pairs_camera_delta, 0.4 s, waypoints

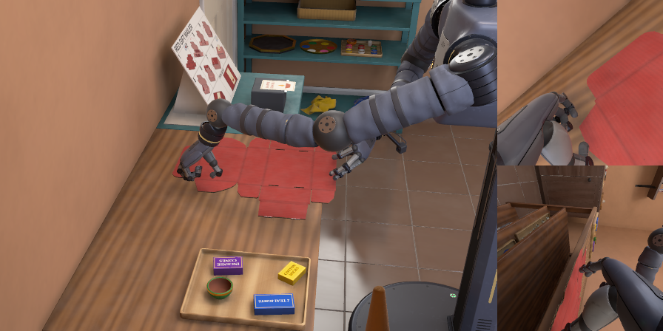R 245 -1 1831, -82 46 35, -13 45 -89, 96, tips 15 -11 123, 24 104 125, 7 104 125, -10 40 66, -22 39 60. L -123 41 1760, 24 85 47, 96 -14 -23, 28, tips 16 -17 107, 16 -76 108, 6 -44 74, -10 -40 66, -22 -39 60. Base. Camera 1763, 0 -86 -51

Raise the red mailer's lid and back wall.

R: position x=-2 y=+14 z=+10 rotation rx=+0.0 ry=+0.0 rz=+0.1 grip=-1 thumb thumb_x=+0 thumb_y=+0 thumb_z=+0 index index_x=+0 index_y=+0 index_z=+0 middle middle_x=-1 middle_y=+0 middle_z=+0 ring ring_x=+0 ring_y=+0 ring_z=+0 little little_x=+0 little_y=+0 little_z=+0 | L: position x=-1 y=+1 z=+1 rotation rx=+0.0 ry=+0.0 rz=-0.1 grip=-1 thumb thumb_x=+0 thumb_y=+0 thumb_z=+0 index index_x=+0 index_y=+0 index_z=+0 middle middle_x=+0 middle_y=+0 middle_z=+1 little little_x=+1 little_y=+0 little_z=+1
